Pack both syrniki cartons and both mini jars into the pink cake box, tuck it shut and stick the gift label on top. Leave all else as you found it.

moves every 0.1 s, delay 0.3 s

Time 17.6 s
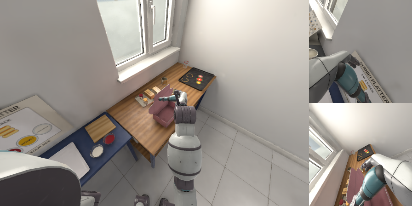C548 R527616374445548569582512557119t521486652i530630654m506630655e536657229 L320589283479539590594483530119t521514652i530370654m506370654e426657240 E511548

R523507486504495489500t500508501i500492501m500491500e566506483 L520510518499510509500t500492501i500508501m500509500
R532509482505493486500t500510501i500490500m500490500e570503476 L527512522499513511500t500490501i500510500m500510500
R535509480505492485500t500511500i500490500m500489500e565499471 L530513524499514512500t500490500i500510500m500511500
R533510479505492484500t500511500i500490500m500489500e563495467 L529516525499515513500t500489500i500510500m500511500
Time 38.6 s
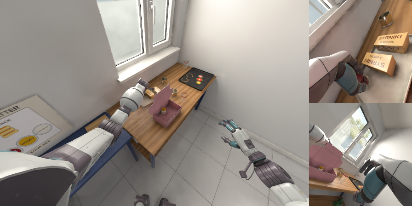C548 R607643327487567573480426564073t521511653i530605655m506605654e636606160 L466686447483598497516500401029t522469653i530421655m505417655e440628314 E511548

L503453499500501500500t500490498i500505499e492493506
L506453496499503500500t500488498i500506499m500506499
L514452492499508500500t500487497i499507498m500506498
L523451488499512500500
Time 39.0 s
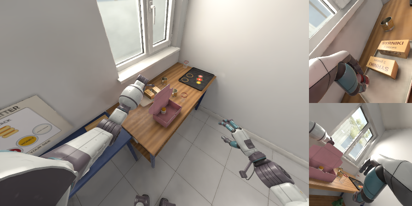C548 R608643327487567573480426564073t521511653i530605655m506605654e636606161 L467672447483599498516500401029t522469653i530422654m506417654e438627315 E511548

L528451485499513500500
L529452484499513500500
L530453483499513500500
L531454481499513500500
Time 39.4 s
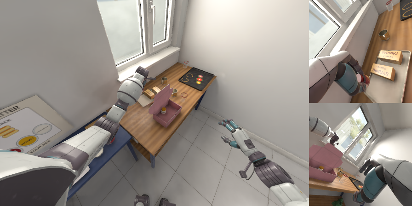C548 R608643327487567573480426564073t521511653i530605655m506605654e636606160 L474652443482598500503500400028t522469653i530423654m506417655e436625317 E511548

L531456480499512499500
L532457479499511499500
L534458477499511500500e508491510
L535460475499511500500e509491510
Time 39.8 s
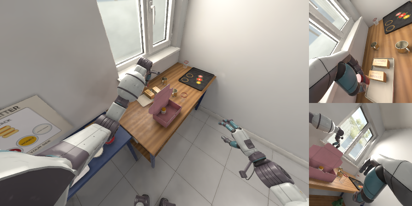C548 R607643327487567573480426564073t521511653i530605655m506605654e636606160 L486632436482598503484500401028t522469653i529423654m506417654e437623319 E511548

L536465472499510500500
L537468470499510500500e507490509
L539476466499509500500e501489509
L540483464499509499500e506495504
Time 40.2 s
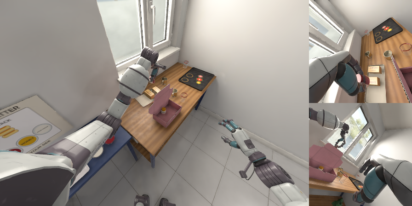C548 R607643327487567573480426564073t521511653i530605655m506605654e636606160 L500615426483598506468500405028t521469653i529423654m506417654e441620323 E511548

L540498461499509499500e503501500
L538510461499508500500e498503497
L532524463499507500500e498511490
L528534466499507499500e501519482
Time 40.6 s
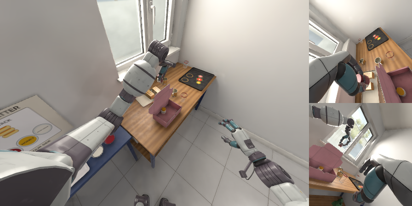C548 R608643327487567573480426564073t521511653i530605655m506605654e636606161 L517606412484598508456501410028t521469653i529423654m506417654e442618325 E511548

L523544470499507499500
L519546476499506499500
L514551480499506500500
L512554483500505500500
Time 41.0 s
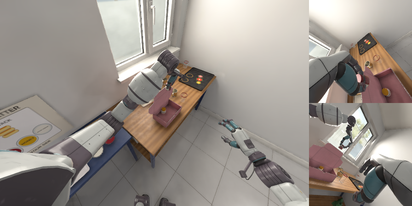C548 R607643327487567573480426564073t521511653i530605655m506605654e636606161 L531618397485598509446500416028t521469653i529423654m506417654e442625318 E511548

L509554487500505499500
L507554491500505499500
L504552495500504500500
L503546497
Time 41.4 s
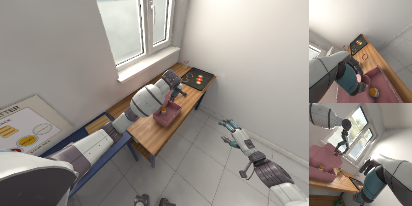C548 R607643327487567573480426564073t521511653i530605655m506605654e636606161 L537640389486598510440500420028t521469653i529423654m506417654e439634308 E511548

L502531499500502499500
L501517500
L500507500
Li500505499
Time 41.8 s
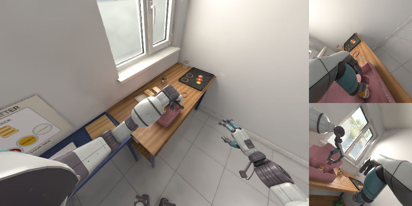C548 R607643327487567573480426564073t521511653i530605655m506605654e636606161 L539661387486598510436499423028t521469653i529423654m506417654e438638301 E511548

hold
hold
L499514502
L498528505e496503496
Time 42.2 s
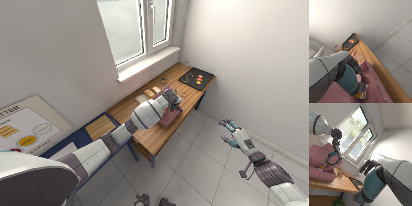C548 R608643327487567573480426564073t521511653i530605655m506605654e636606161 L539664387487599511435500424029t522469653i530422654m506417654e437639300 E511548

L498535504
L499530502
L500527499
L500524499
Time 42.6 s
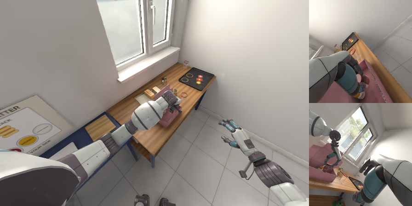C548 R607643327487567573480426564073t521511653i530605655m506605654e636606160 L539671388487599511435499424029t522468653i530422654m506417655e436640299 E511548

L500520500
L500517500
L500511500
hold
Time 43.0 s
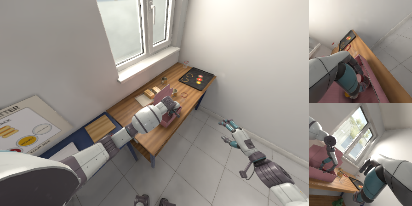C548 R607643327487567573480426564073t521511653i530605655m506605654e636606160 L538683388487599511435500424029t522468653i530422654m506417655e437642296 E511548

L499501500
hold
Lt500491498i500505498m500505498
Lt500497500i500502500m500502500
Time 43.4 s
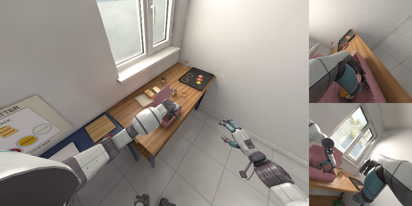C548 R607643327487567573480426564073t521511653i530605655m506605654e636606161 L539686388487599511435500424028t522468653i530422654m506417654e437642295 E511548

Lt500501500i500499500m500499500
hold
Lt500501500i500499500m500499500
Li500499500m500499500
Lt500503500i500496500m500497500
Lt500507500i500490500m500493500
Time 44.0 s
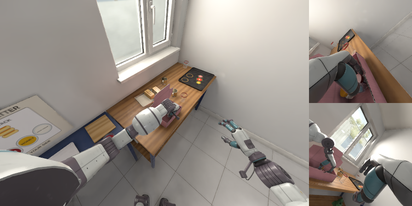C548 R607643327487567573480426564073t521511653i530605655m506605654e636606160 L538686388487599511435500424032t522470653i530421654m505416654e437642295 E511548

Lt500509500i500486500m500491500
Lt500510500i500486500m500489500
Lt500511500i500487500m500489500
Lt500511500i500489500m500489500
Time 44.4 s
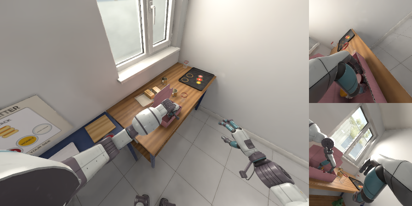C548 R607643327487567573480426564073t521511653i530605655m506605654e636606160 L538686388487599511435500424045t521476653i530412655m505409655e437642295 E511548

Li500491500
Lt500504500i500495500
Lt500501500
hold
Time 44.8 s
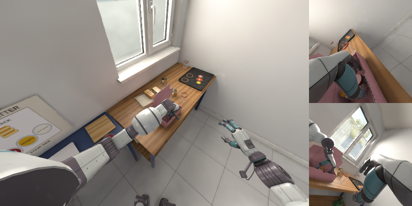C548 R607643327487567573480426564073t521511653i530605655m506605654e636606160 L538686388487599511435500424072t521488653i530397655m505396655e437642295 E511548

hold
L500499500
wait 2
L500498500
L500485500
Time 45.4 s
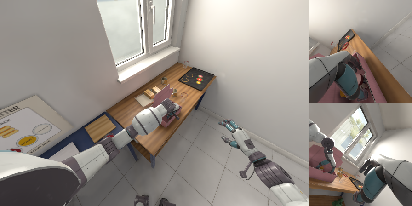C548 R607643327487567573480426564073t521511653i530605655m506605654e636606160 L538686388487599511435500424074t521489653i530395655m505395655e437642295 E511548

L500471500
L500461500
L500457500
L501451503e501488518
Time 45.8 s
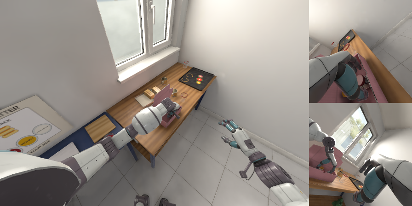C548 R607643327487567573480426564073t521511653i530605655m506605654e636606160 L538680388487599511435500424074t521489653i530395655m505395655e436641296 E511548

L501447506501500501500
L500445510502501501500
L500446512502501500500
L498446516502501500500
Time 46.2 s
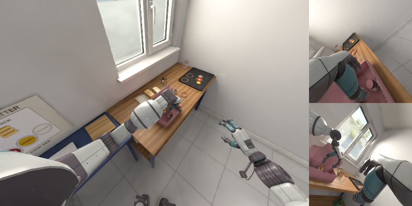C548 R608643327487567573480426564073t521511653i530605655m506605654e636606161 L538659390487598512435501424074t521489653i530395655m505395655e437637303 E511548

L496447518502501500500
L492449521502501500500
L489452525502501500500
L485457530502501500500
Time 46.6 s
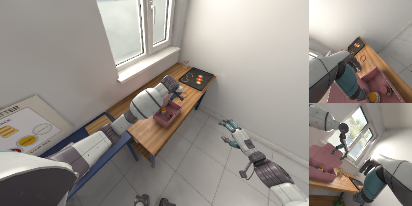C548 R607643327487567573480426564073t521511653i530605655m506605654e636606161 L538636396487598516434504425074t521489653i530395655m505395655e438630312 E511548

L480463534502501500500
L475474539502501500500
L470485542502501500500
L467499543503501500500
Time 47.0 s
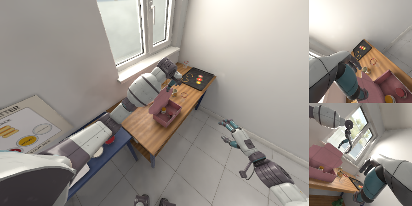C548 R607643327487567573480426564073t521511653i530605655m506605654e636606161 L531618408488597519433506426074t521489653i530395655m505395655e438620322 E511548

L466509542503501500500
L467520539503501500500
L469527535503501499500
L469535532503501499500
